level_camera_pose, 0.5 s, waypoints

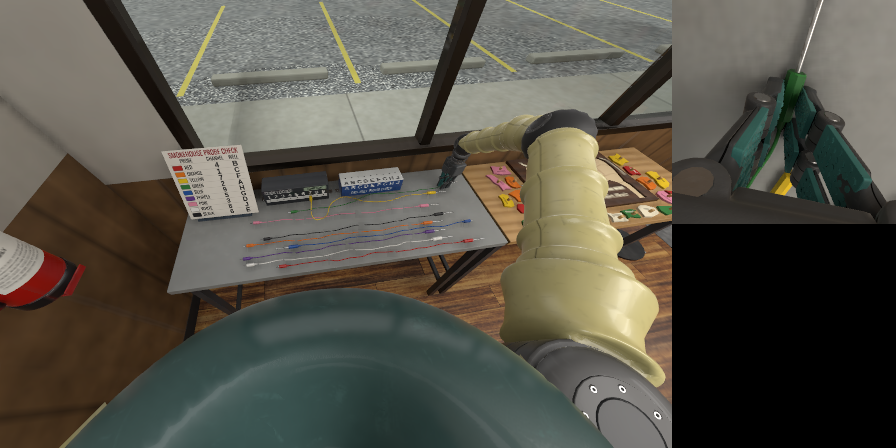R 541 809 806, 0 100 0, 33 0 -95, 13. Base. Head -6 55. Camera 827, 0 82 57, 100 0 0
R635702452500600500533500405013 B500500500 E500500

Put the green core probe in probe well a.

R626686450472595514528522407000 E499500
